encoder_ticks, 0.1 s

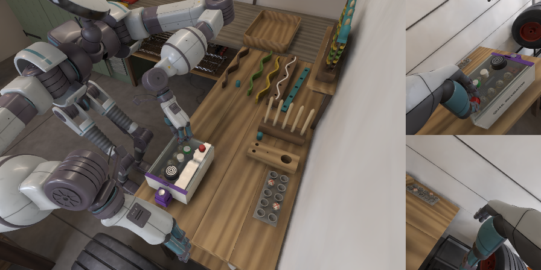R joints 134 74 -83 100 -100 75 -154, 751 -484 284, -1 0 -100, 100 0 -1, 119, tips 21 -14 152, 30 130 154, 6 130 154. L joints 137 26 -104 133 54 -79 98, 563 -88 114, 4 -1 -100, -96 26 -5, 11, tips 21 -41 153, 35 -71 155, 9 -74 155. Torso joints 352. Base. Camera 930 -586 880, -29 56 -78, 90 44 -2
3573,2895,1108,3187,911,2897,300,119,21,-14,152,30,130,154,6,130,154,3604,2343,869,3557,2662,1148,3167,11,21,-41,153,35,-71,155,9,-74,155,352,0,0,2048

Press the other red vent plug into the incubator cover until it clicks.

3573,2895,1108,3187,911,2897,301,119,21,-14,152,30,130,154,6,130,155,3604,2343,869,3557,2662,1148,3167,0,25,-69,142,31,-56,149,8,-60,148,352,0,0,2048
